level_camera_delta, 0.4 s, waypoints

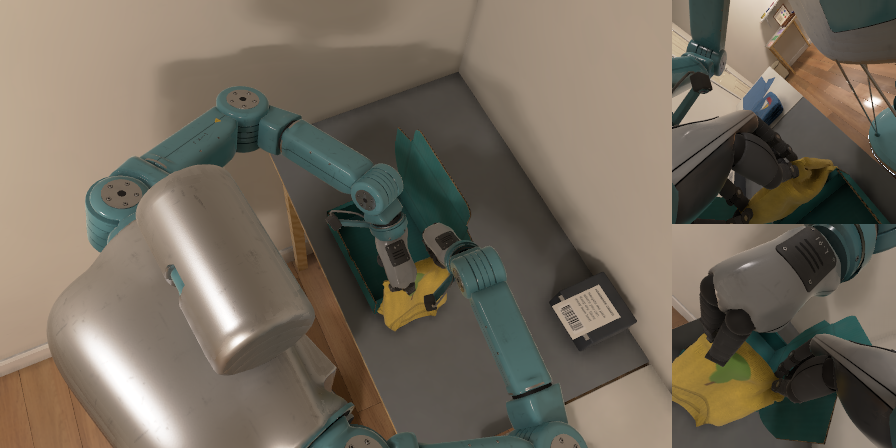R 198 1073 444, 15 99 7, -38 0 93, 0, tips 17 45 123, 22 57 125, 5 51 124. L 111 1079 394, 6 100 3, -42 0 91, 0, tips 14 -32 124, 22 -48 125, 3 -47 125. Base. Camera 1254, 0 90 43, 100 0 0

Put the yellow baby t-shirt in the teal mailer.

R448586627483504492500t502527486i498483493m500492496 L450581623482501492500t504468486i497519490m502510494 B500500500
